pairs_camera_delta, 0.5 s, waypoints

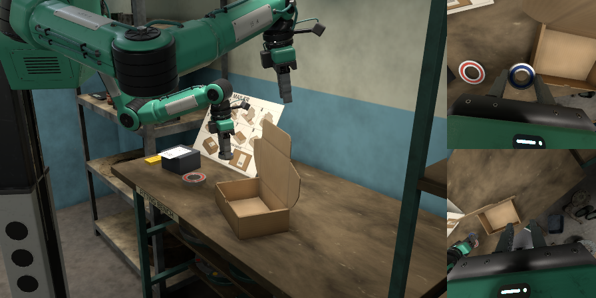R 149 -129 1014, 18 89 42, 7 41 -91, 30. L 6 11 1418, 10 93 36, 28 32 -90, 50. Base. Camera 669, -1 -94 -35

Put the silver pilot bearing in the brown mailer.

R: position x=+0 y=+0 z=-1 | L: position x=+43 y=+61 z=-139 rotation rx=-0.2 ry=+0.1 rz=-0.3 grip=-10 | base forward=+0 left=+0 turn_left=+0.0
